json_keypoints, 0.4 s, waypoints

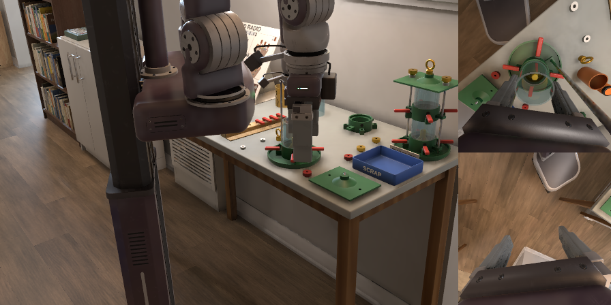R 190 -395 332, 0 0 -100, 34 94 0, 94. L 304 220 111, 0 0 -100, 27 96 0, 68. Base. Camera 0 -1175 686, 7 91 -42, 99 -10 -6
{"right": {"points": [189.6, -395.3, 451.8, 170.5, -448.4, 331.5, 209.7, -341.4, 332.0]}, "left": {"points": [303.8, 220.1, 230.6, 315.3, 262.8, 110.7, 291.8, 177.8, 110.6]}, "base": [0.0, 0.0, 0.000]}

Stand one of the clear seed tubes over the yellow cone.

{"right": {"points": [189.6, -395.4, 451.5, 170.4, -448.4, 331.2, 209.7, -341.4, 331.8]}, "left": {"points": [303.7, 220.2, 222.3, 314.9, 261.2, 102.3, 292.4, 179.7, 102.2]}, "base": [0.0, -0.2, 0.000]}
